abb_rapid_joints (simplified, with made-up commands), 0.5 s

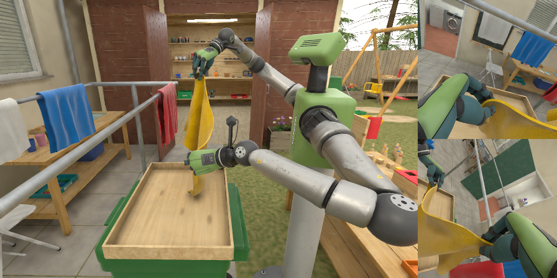R joints 123 26 -82 88 104 -63 -6, 533 33 1384, 39 5 -92, 30 93 19, 0, tips 15 35 126, 25 49 125, 4 51 125, -10 43 56, -22 42 50. L joints -56 71 58 135 59 -34 94, 456 334 1133, 48 -70 -53, -84 -55 -4, 0, tips 17 -38 124, 24 -53 125, 5 -50 124, -10 -43 56, -22 -42 51. Camera 217 979 1473, 26 -90 -36, -96 -27 -1
T_ROB_R: MoveAbsJ [123.2,26.0,-82.3,88.2,103.8,-62.6,-6.0], v10, fine, tool0;
T_ROB_R: g_MoveTo 0.3;
T_ROB_R: Set_thumb [14.7,35.1,125.7];
T_ROB_R: Set_index [25.0,49.3,125.3];
T_ROB_R: Set_middle [4.0,51.4,125.2];
T_ROB_R: Set_ring [-10.3,43.2,56.0];
T_ROB_R: Set_little [-21.9,41.7,50.4];
T_ROB_L: MoveAbsJ [-56.4,71.2,58.3,135.3,59.1,-34.0,93.8], v10, fine, tool0;
T_ROB_L: g_MoveTo 0.0;
T_ROB_L: Set_thumb [16.7,-37.9,124.0];
T_ROB_L: Set_index [24.3,-52.9,125.0];
T_ROB_L: Set_middle [5.4,-49.7,124.0];
T_ROB_L: Set_ring [-9.8,-42.7,55.8];
T_ROB_L: Set_little [-21.8,-41.8,50.9];

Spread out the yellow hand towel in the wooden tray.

T_ROB_R: MoveAbsJ [127.0,26.2,-89.1,94.6,98.1,-64.7,19.9], v80, fine, tool0;
T_ROB_R: g_MoveTo 0.0;
T_ROB_R: Set_thumb [17.1,61.0,116.5];
T_ROB_R: Set_index [21.0,38.7,121.6];
T_ROB_R: Set_middle [5.4,41.4,120.3];
T_ROB_R: Set_ring [-10.4,43.4,55.9];
T_ROB_R: Set_little [-21.5,41.7,50.4];
T_ROB_L: MoveAbsJ [-46.4,73.7,67.7,127.0,86.6,-60.8,61.1], v150, fine, tool0;
T_ROB_L: Set_thumb [17.1,-56.9,116.5];
T_ROB_L: Set_index [21.3,-44.1,121.5];
T_ROB_L: Set_middle [5.5,-44.0,120.9];
T_ROB_L: Set_ring [-10.0,-42.6,55.7];
T_ROB_L: Set_little [-21.2,-41.0,51.6];
